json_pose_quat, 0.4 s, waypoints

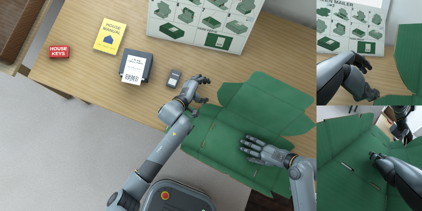R 509 -157 752, 2 -4 -100, 14 99 -4, 30, tips 58 103 74, 33 143 96, 6 155 98, -22 144 96. L 670 160 806, 32 -65 -69, -93 -34 -10, 55, tips 17 -11 124, 27 -82 125, 6 -83 125, -16 -83 121. Base. Camera 379 252 1888, 15 6 -99, 37 -93 0
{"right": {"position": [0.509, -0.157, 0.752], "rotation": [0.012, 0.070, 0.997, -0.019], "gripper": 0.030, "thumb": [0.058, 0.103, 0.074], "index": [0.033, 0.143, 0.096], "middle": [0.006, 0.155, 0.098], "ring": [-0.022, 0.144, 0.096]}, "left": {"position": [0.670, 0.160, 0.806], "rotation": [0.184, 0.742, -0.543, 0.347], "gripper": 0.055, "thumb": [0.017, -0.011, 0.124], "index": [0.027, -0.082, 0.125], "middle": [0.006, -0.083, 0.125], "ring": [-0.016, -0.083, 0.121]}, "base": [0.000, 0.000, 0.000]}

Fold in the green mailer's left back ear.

{"right": {"position": [0.505, -0.166, 0.735], "rotation": [-0.004, 0.071, 0.995, -0.068], "gripper": 0.015, "index": [0.033, 0.141, 0.099], "middle": [0.006, 0.122, 0.124], "ring": [-0.022, 0.144, 0.097]}, "left": {"position": [0.625, 0.136, 0.812], "rotation": [0.278, 0.727, -0.525, 0.343], "gripper": 0.056, "thumb": [0.017, -0.011, 0.123], "index": [0.027, -0.083, 0.125], "middle": [0.006, -0.082, 0.125], "ring": [-0.016, -0.082, 0.121]}, "base": [0.000, 0.000, -0.001]}
